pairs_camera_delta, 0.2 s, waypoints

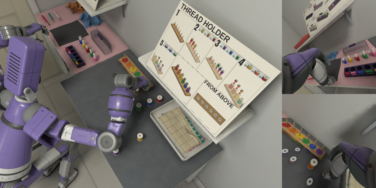R -7 -27 1213, 4 53 84, 76 -57 32, 43, tips 15 18 125, 21 76 126, 4 76 125, -13 76 122. L -598 -351 1301, 16 28 95, -44 88 -18, 40, tips 15 -19 124, 21 -74 126, 4 -74 125, -13 -74 122. Base. Camera 1081, 0 -56 -83

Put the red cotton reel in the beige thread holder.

R: position x=+32 y=+11 z=-2 rotation rx=+0.0 ry=+0.2 rz=+0.1 grip=-1 thumb thumb_x=+0 thumb_y=+0 thumb_z=+0 index index_x=+0 index_y=+0 index_z=+0 middle middle_x=+0 middle_y=+0 middle_z=+0 ring ring_x=+0 ring_y=-1 ring_z=+0 | L: position x=+0 y=+0 z=+0 grip=-1 thumb thumb_x=+0 thumb_y=+0 thumb_z=+0 index index_x=+0 index_y=+1 index_z=+0 middle middle_x=+0 middle_y=+1 middle_z=+0 ring ring_x=+0 ring_y=+0 ring_z=+0 | base forward=+0 left=+0 turn_left=+0.0
